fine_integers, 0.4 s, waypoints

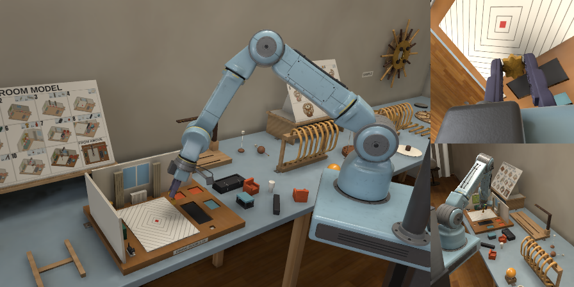R 605 201 99, 25 32 -91, 49 -86 -17, 26. Base. Camera 177 1079 702, 30 -87 -40, -93 -35 7
60522,20090,9914,-27632,-6811,-4746,2576,0,0,0

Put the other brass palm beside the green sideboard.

66373,30395,10184,-24612,-11248,-6186,0,-1,-4,2
